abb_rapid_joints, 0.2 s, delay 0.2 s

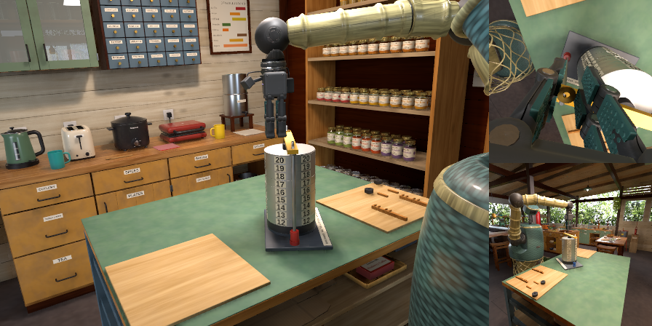R joints 141 15 70 93 -42 -86 0, 612 116 351, 0 0 -100, 92 -39 0, 22. Torso joints 536. Camera -212 561 529, 88 -38 -27, -41 -91 -6
MoveAbsJ [140.5,14.6,69.8,93.0,-41.5,-85.7,0.5], vmax, fine, tool0;
g_MoveTo 22.3;
Set_torso [536.1];

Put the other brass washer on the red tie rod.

MoveAbsJ [140.4,14.8,69.6,94.0,-41.9,-84.5,0.6], vmax, fine, tool0;
g_MoveTo 15.3;
